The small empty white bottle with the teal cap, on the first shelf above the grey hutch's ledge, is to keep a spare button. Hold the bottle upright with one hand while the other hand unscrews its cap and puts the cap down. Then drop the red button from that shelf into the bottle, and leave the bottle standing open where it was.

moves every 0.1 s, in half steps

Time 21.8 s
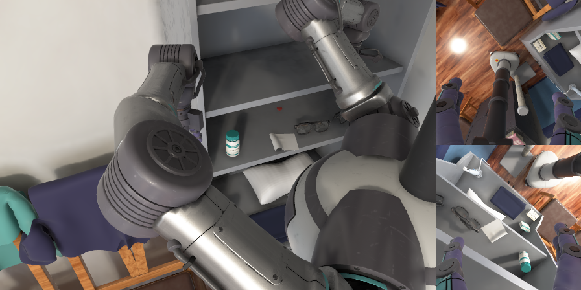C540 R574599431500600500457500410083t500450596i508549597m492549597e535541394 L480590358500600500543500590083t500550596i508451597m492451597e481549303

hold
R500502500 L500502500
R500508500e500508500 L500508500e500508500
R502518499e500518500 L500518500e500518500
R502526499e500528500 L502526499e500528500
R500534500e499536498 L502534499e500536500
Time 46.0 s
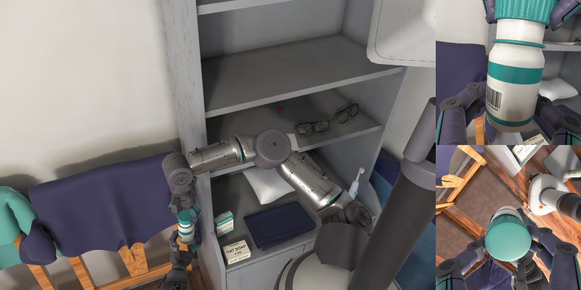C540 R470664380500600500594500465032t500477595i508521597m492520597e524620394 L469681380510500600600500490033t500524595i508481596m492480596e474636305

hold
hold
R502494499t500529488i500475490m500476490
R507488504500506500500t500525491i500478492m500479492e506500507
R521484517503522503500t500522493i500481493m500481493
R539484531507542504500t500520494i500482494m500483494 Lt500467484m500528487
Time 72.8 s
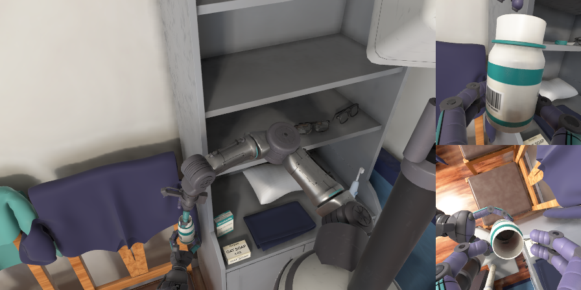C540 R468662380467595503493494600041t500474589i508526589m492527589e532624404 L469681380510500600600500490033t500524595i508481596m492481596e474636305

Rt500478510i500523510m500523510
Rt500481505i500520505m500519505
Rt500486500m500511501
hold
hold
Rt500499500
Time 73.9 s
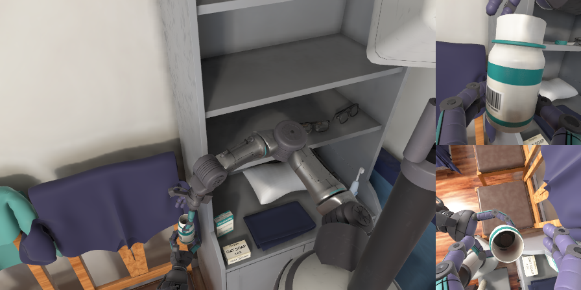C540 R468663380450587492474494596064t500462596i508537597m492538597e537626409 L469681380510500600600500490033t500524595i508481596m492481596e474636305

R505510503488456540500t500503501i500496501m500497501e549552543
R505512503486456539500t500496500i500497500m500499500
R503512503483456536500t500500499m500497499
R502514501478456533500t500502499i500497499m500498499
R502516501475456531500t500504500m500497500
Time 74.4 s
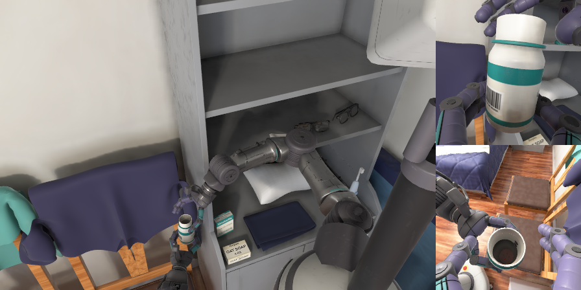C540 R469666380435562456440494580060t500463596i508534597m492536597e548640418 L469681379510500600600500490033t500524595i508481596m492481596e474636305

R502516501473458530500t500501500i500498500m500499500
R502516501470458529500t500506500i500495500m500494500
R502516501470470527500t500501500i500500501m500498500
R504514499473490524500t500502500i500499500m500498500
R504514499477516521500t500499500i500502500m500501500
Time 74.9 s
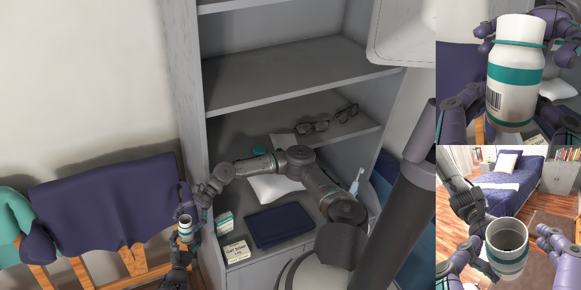C540 R470670380436531429425496566054t500467596i508532597m492532597e551656419 L469681380510500600600500490033t500524595i508481596m492481596e474636305

R505514497478538518500
R505514495480550518500
R505512495482554519500i500501500
R505510497486548518500
R503508497490536515500 Lt500467486i500529487m500529484
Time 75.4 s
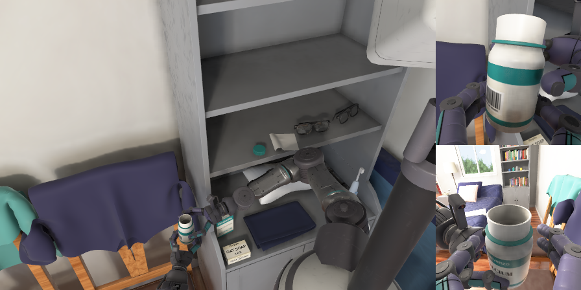C540 R470673380409509460459499591055t500466596i508533597m492533597e559659420 L469681380510500600600500490033t500524595i508481596m492481596e474637305

R502504499492524510500
R500502500
hold
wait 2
Rt500504500i500497500m500497500
Rt500505500i500495500m500495500
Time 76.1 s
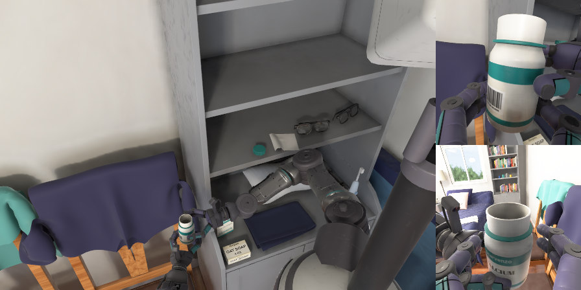C540 R470674380406505466466500594053t500468596i508532597m492532597e559660419 L469681380510500600600500490033t500525595i508481596m492481596e474637305

hold
Ri500495500m500495500
Ri500495500m500495500
Rt500501500i500495500m500495500
Rt500503500i500495500m500495500
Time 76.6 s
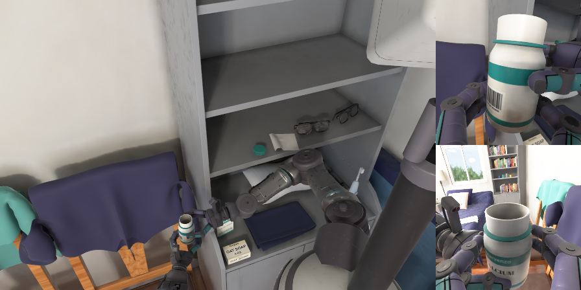C540 R470674380406505466466500594043t500471596i508525597m492525597e559660419 L469681380510500600600500490033t500525595i508481596m492481596e474637305

Rt500503500i500495500m500495500
Rt500505500i500499500m500500499
Rt500503500i500498500m500498500
Rt500509498i500492498m500492498
Rt500515496i500486497m500486497
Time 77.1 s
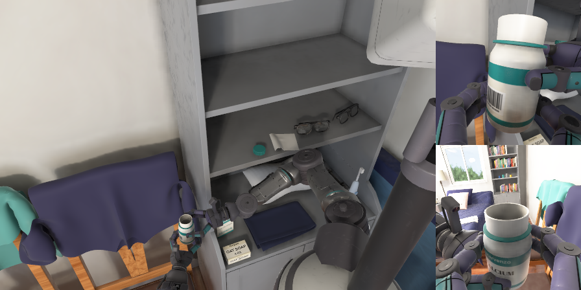C540 R470674380406505466466500594038t500474596i508524597m492524597e559660419 L469681380510500600600500490033t500525595i508481596m492481596e474637305

Rt500517496i500485497m500485497
Rt500517496i500484497m500484497
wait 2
Ri500486496 Lt500481495i500515495m500516494
Lt500499500i500501500m500501500
Lt500501500i500499500m500499500
hold
Lt500499500m500499500
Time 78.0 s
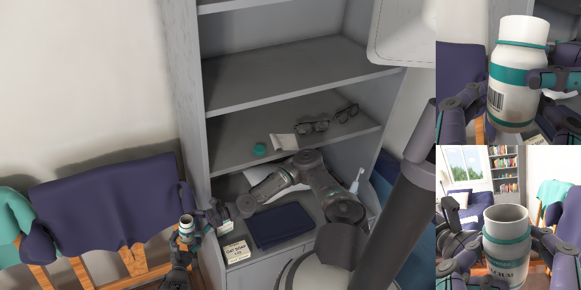C540 R470674380406505466466500594036t500475596i508522597m492523597e559660419 L469681379510500600600500490038t500529595i508480596m492479596e474636305

Lt500499500i500499500
Lt500503500i500495500m500495500
Lt500506500i500489500m500491500
Lt500506500i500491500
Lt500503500
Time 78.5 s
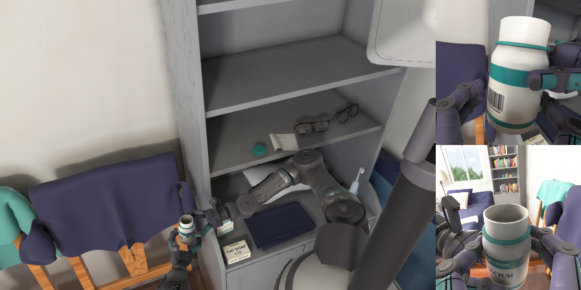C540 R470674380406505466466500594036t500475596i508522597m492522597e559660419 L469681380510500600600500490052t500534596i508471597m492471596e474636305

Lt500499500i500498500
Lt500497500
R502500506500502500500 Lt500501500i500496500m500496500
R502500514500504500500 Lt500505500i500493500m500493500
R504498530500506500500 Lt500509500i500491500m500490500
R506498546500510500500 Lt500507500i500493500
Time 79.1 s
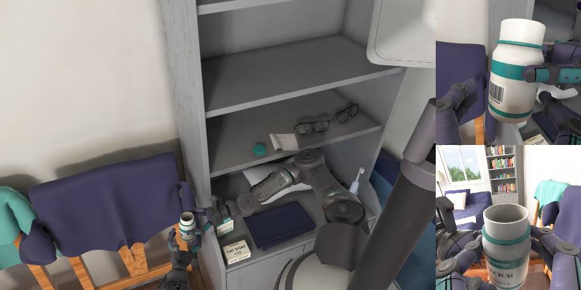C540 R471674383405505469469500595036t500475596i508522597m492522597e561660420 L469681380510500600600500490062t500537596i508464597m492464596e474636305

R515496556500514500500 L498500494m500495500
R527492561500516500500 L498498486
R545484558500518500500 L500498475
R566476553500520500500 L499498465
R581468549500522500500 L497500459
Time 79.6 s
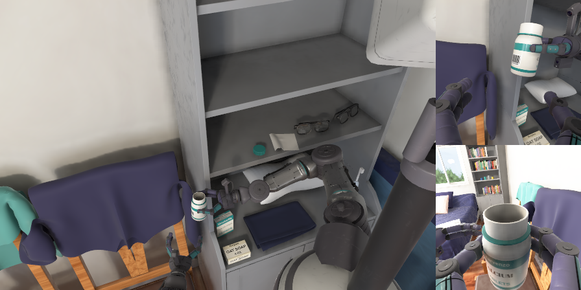C540 R480671399401505484484501599036t500475596i508522596m492522597e575656420 L468681375510500600600500490070t500541596i508460597m492459596e472635302

R589464546500522500500 L494500456
R584464550501526502500 L495500458
R574464561501532502500 L497500459
R559466573500536500500 L497498466
R543466584500542500500 L497498474
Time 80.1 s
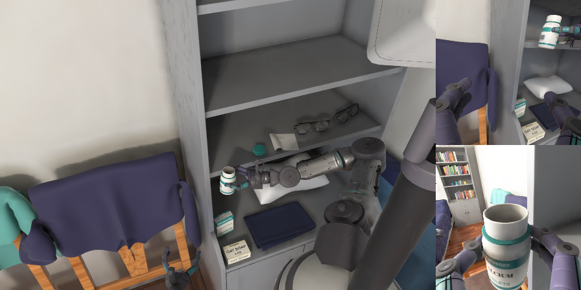C540 R501661415401505510510500599036t500475596i508522596m492522597e597645412 L467681364510500600600500490070t500541596i508460597m492459596e470633295

R529472592500546500500 L498500486
R519480592499548498500
R508488591500550500500
R501496587500550500500
R496502578500544500500
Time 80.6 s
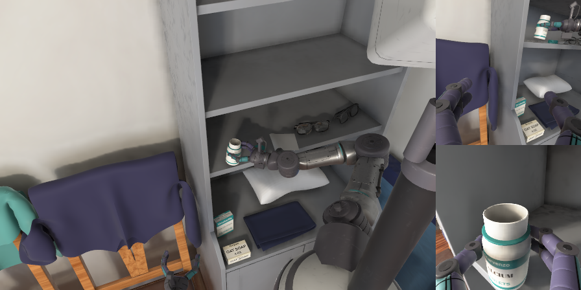C540 R505657440415505552552500585036t500475596i508522596m492522597e596642412 L467681362510500600600500490070t500541596i508460597m492459596e470632294

R497506567500538500500
R498510548500528500500
R498514525500516500500
R499512511
R499508502500502500500
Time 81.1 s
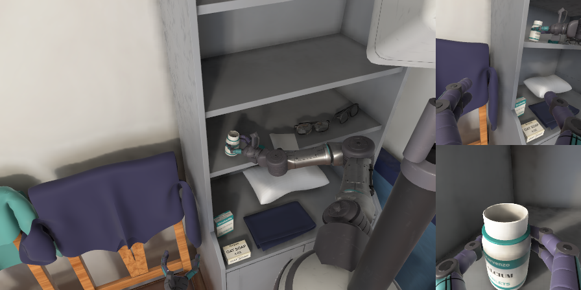C540 R504659451428505569569500572036t500475596i508522596m492522597e590647416 L467681362510500600600500490070t500541596i508460597m492459596e470632294

R500506500
hold
hold
Rt500514497i500490498m500490498
Rt500505500i500497500m500496500
R499506498t500499500i500501500m500501500
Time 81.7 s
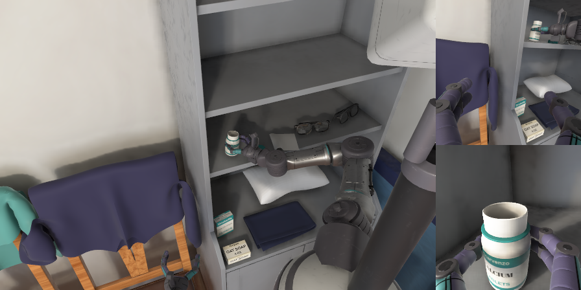C540 R504660451428505570570500572037t500474596i508522597m492522597e589647416 L467681362510500600600500490070t500541596i508460597m492459596e470632294

hold
Ri500501500m500501500
Rt500500499m500501500
Rt500498500i500503500m500503500
R502498499t500494500i500507500m500508500
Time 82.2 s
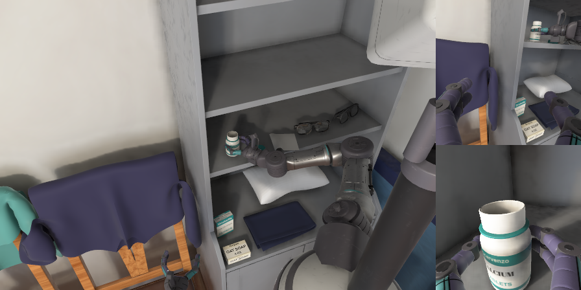C540 R504661451428505569569500572042t500471596i508524597m492525597e589647416 L467681362510500600600500490070t500541596i508460597m492459596e470632294

Rt500494500m500507500
Rt500497500i500505500
Rt500501500
Rt500501500
Rt500499500i500502500m500502500
R505498495t500495500i500506500m500505500
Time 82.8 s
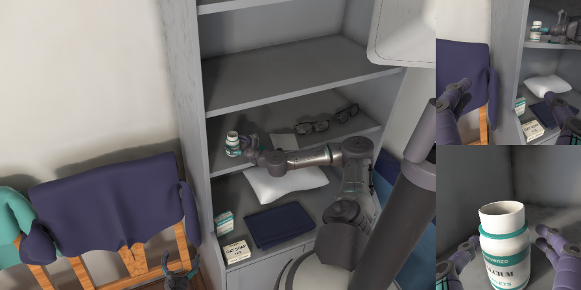C540 R505660451428505569569500572053t500467596i508532597m492532597e590647416 L467681362510500600600500490070t500541596i508460597m492459596e470632294

R510498489t500492500i500509500m500508500
R518496481t500492500i500509500m500508500
R526494474
R532492471
R534490466e530468480
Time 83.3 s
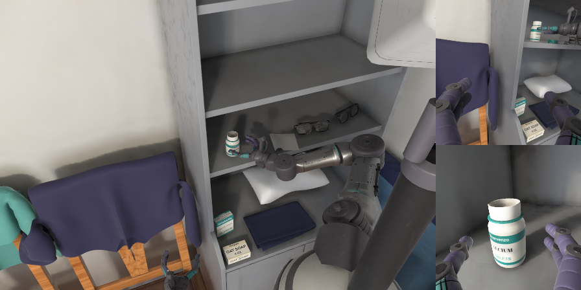C540 R511659445428505569569500572071t500459596i508541597m492541597e594643413 L467681362510500600600500490070t500541596i508460597m492459596e470632294

R536488463
R536486463
R530488471
R520490480
R510496491
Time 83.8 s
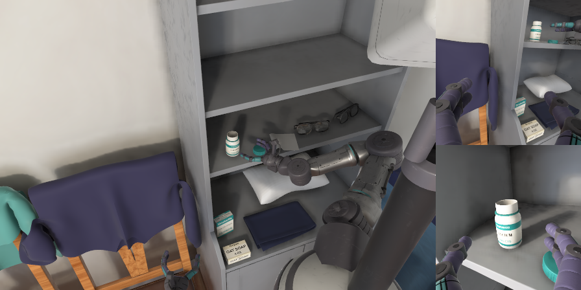C540 R518656438428505569569500572071t500458596i508541597m492541597e601637407 L467681362510500600600500490070t500541596i508460597m492459596e470632294

hold
hold
R500498500
hold
hold
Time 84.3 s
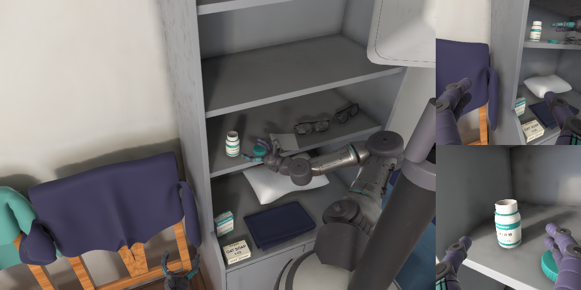C540 R518656438428505569569500572071t500458596i508541597m492541597e602636407 L467681362510500600600500490070t500541596i508460597m492459596e470632294

hold
hold
hold
hold
hold
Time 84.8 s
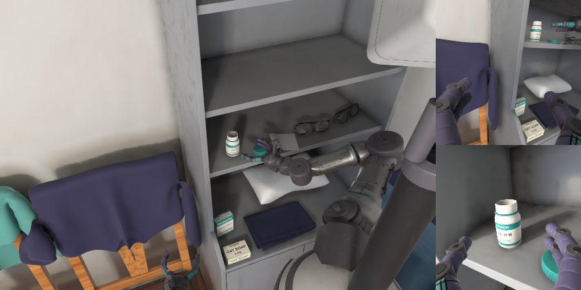C540 R518656438428505569569500572071t500458596i508541597m492541597e602636407 L467681362510500600600500490070t500541596i508460597m492459596e470632294

done
